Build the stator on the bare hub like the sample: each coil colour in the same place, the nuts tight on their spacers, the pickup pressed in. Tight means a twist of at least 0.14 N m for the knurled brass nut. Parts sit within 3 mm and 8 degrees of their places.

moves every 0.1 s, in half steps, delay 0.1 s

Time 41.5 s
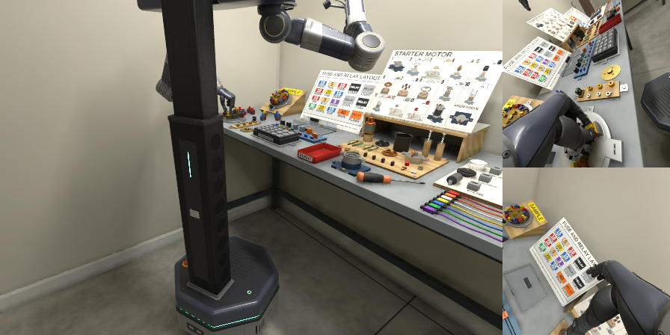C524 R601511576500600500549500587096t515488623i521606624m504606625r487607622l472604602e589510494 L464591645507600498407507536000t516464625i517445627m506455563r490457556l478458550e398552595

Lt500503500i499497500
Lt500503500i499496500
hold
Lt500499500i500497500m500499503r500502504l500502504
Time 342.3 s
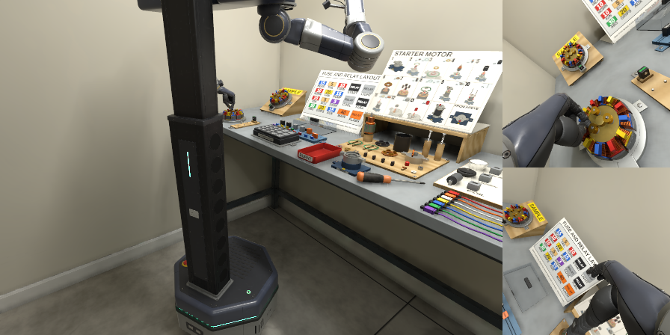C524 R600511576500600500549500587096t515488623i521606624m504606625r487607622l472604602e588510494 L464589661506600505419508442000t509445616i517448623m507455563r490457556l478458551e437564573

L497496499t508501502i502515494
Lt508503502i502511495
Lt508506504i501506498m500500498
Lt507512506i500494502m499502508r500503508l501502507
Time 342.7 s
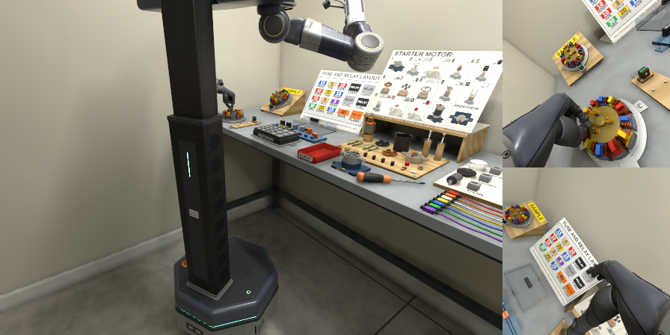C524 R600511576500600500549500587096t515488623i521606624m504606625r487607622l472604602e588510494 L464589661506600504419507442000t508448618i517449624m507455563r490457555l478458550e438563574

L497500499500500500500t506510505m499502512r500503511l501503509
Li500495502
Lt503505502m500499505
L498500496
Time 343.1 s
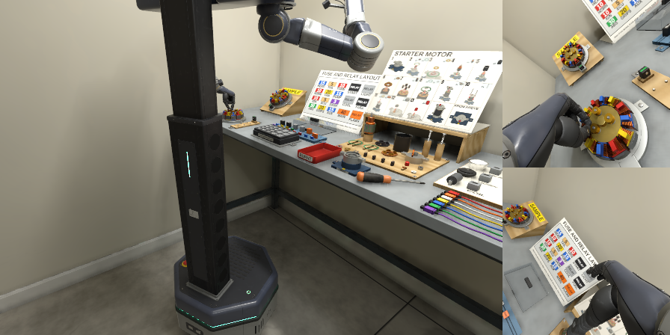C524 R600511576500600500549500587096t515488623i521606624m504606625r487607622l472604602e588510494 L464589661506600505418508443000t511455621i517443626m506457574r490460566l479461559e438563574

Lt503504502
L497494495t504518502i499493499
L497480495t505522502i498492499
L505478479498488501500t506524503
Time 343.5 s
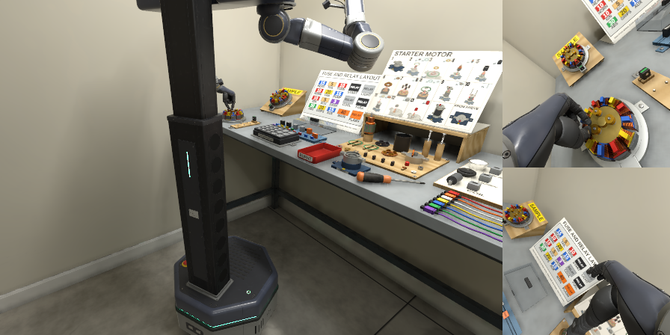C524 R600511576500600500549500587096t515488623i521606624m504606625r487607622l472604602e588510494 L465588661506600505418508443000t512461622i517440626m506456575r490460566l479461559e438563574

L520488454498470501500t504513502i499497500
L525494447500466500500t500499501
L520496459501474497500t498494500
L513498476499484498500t498493500
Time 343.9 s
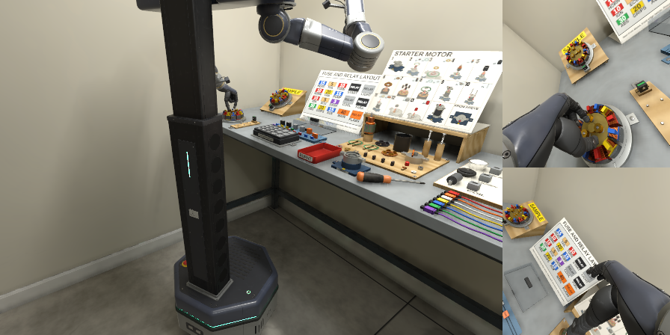C524 R600511576500600500549500587096t515488623i521606624m504606625r487607622l472604602e588510494 L469585653505600505431507428016t517477625i515435626m506456575r490460566l479461559e432565565

L504500491
L497500499500498500500
hold
hold
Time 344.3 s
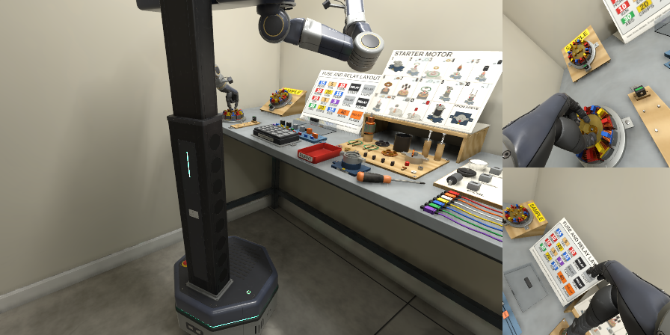C524 R600511576500600500549500587096t515488623i521606624m504606625r487607622l472604602e588510494 L470585651505600505435507425011t515472625i515435626m506456575r490460566l479461559e428565562

hold
L497508499t500498500i500502500
L498518501
L496520502
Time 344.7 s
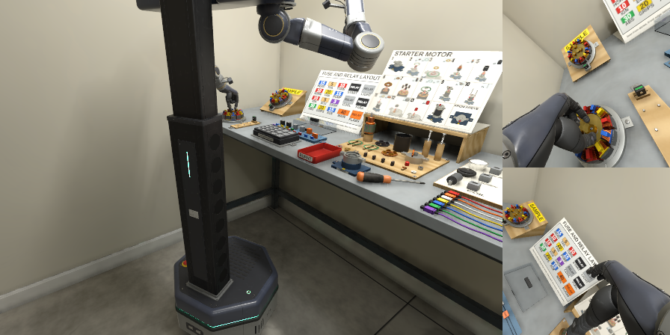C524 R600511576500600500549500587096t515488623i521606624m504606625r487607622l472604602e588510494 L470586651505600505435507425010t515471625i516436626m506456575r490460566l479461559e428565562

L496518500
hold
hold
L497500499t500494500i500505500
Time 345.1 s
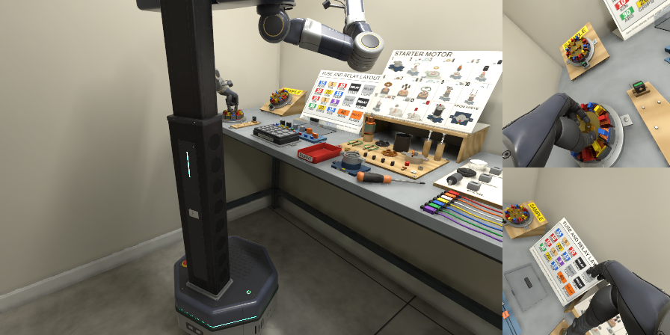C524 R600511576500600500549500587096t515488623i521606624m504606625r487607622l472604602e588510494 L470589651505600505435507425008t515469625i516437626m506456575r490460566l479461559e427565561

Li500506500
Li501506500
Lt500495498i501504498m500500499
Lt500490497i501509497m500500497r500500498l500500498
Lt501487496i502511496r500500497l501500497
Lm500500497
